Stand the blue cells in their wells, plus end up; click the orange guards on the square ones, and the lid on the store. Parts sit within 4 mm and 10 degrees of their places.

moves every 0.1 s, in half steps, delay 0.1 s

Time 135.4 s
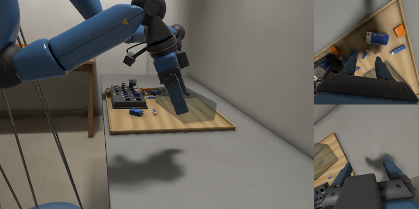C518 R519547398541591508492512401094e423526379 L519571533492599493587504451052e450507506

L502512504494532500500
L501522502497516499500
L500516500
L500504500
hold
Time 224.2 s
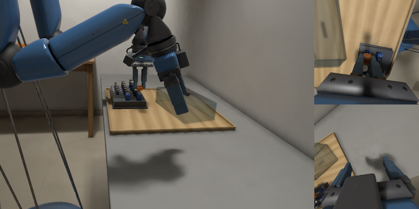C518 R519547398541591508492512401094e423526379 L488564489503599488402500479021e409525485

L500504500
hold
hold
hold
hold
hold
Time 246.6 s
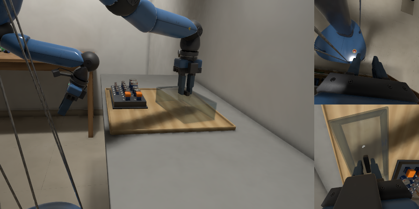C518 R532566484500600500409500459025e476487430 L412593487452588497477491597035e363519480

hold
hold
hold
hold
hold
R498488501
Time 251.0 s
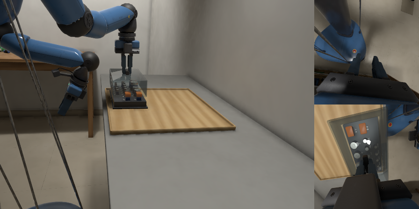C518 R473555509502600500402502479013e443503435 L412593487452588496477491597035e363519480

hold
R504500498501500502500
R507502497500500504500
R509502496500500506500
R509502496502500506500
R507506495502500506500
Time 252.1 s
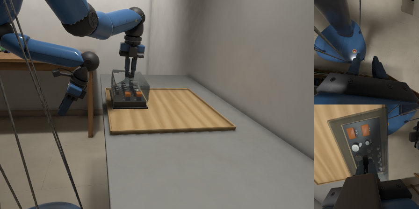C518 R476558508494600501402494479013e447502434 L412593487452588497477491597035e363519480

R493502503
R492500506
R492500506
R493500505500500496500
R493502503500500494500
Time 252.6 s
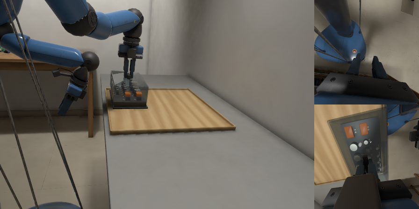C518 R475559509495600500402495479013e446502435 L412593487452588497477491597035e363519480

R494504502500500494500
R494506502500500494500
R498508501
R500510500
R502508499
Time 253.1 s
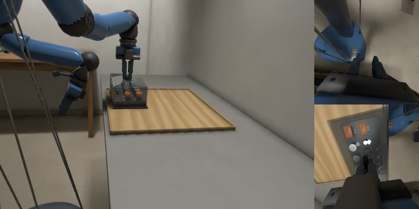C518 R474561509500600499402500479013e444503435 L412593487452588497477491597035e363519480

hold
hold
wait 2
R500504500
R498510501
R498514501
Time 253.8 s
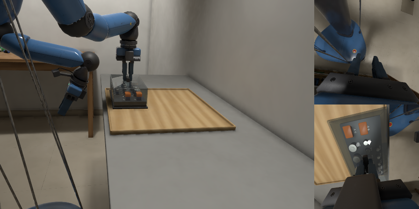C518 R474562509500600500402500479013e444503435 L412593487452588497477491597035e363519480

R500516500
R500516500
R500520500499502498500
R500524500
R497528499
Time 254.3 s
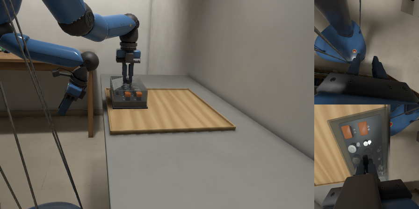C518 R474564509500600500402500479013e445502435 L411593486452588497477491597035e363519480

hold
R499526498
R498518501
R498510501
R498504501
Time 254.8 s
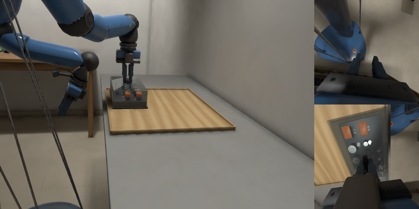C518 R474564509501600500402501479013e444503435 L411593486452588497477491597035e363519480

R498500501
R498498501
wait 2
R498500501500500500540
R498500501500500500540
R498500501500500500540
R498500501500500500540
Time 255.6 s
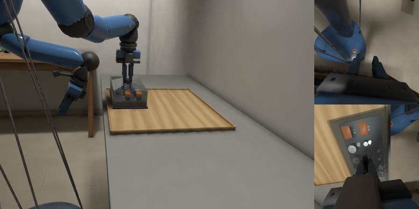C518 R474564509501600500402501479013e444503435 L412593487452588497477491597035e363519480

R498500501500500500540
R500498500500500500530
hold
hold
hold
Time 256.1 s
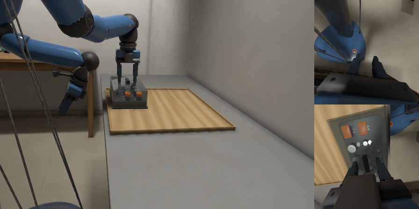C518 R474564509501600500402501479060e444503435 L412593487452588496477491597035e363519480

hold
R500488500
R500468500
R507446506506502498500
R521430513515502494500
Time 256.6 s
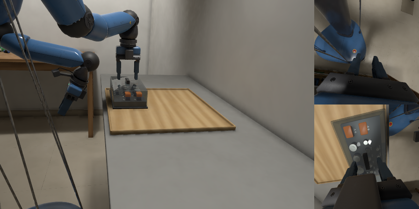C518 R474561509501600500402501479060e444503435 L412593487452588496477491597035e363519480

R533418521524504490500
R539406527531506487500
R542400528535506486500
R544402527537506485500
R539414525534506484500
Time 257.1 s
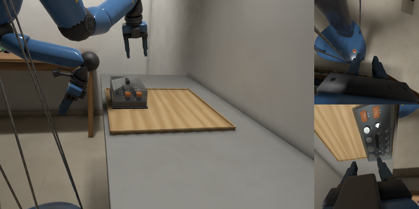C518 R484534516512595527402517486060e445505431 L412593487452588496477491597035e363519480

R529434518525504487500
R517460510516502491500
R507482506
hold
hold
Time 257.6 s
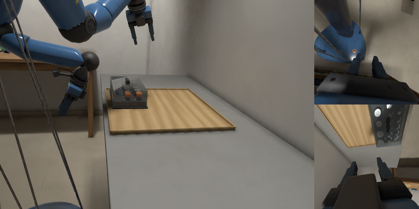C518 R489522519521588543404527492060e446506430 L412593487452588497477491597035e363519480

hold
hold
hold
hold
hold
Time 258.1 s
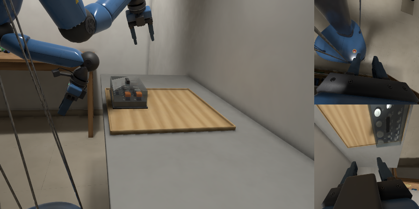C518 R489522519521588542404527492060e446506430 L412593487452588497477491597035e363519480

hold
hold
hold
hold
hold
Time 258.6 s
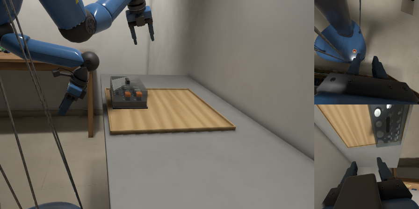C518 R489522519521588542404527492060e446506430 L412593487452588497477491597035e363519480

done
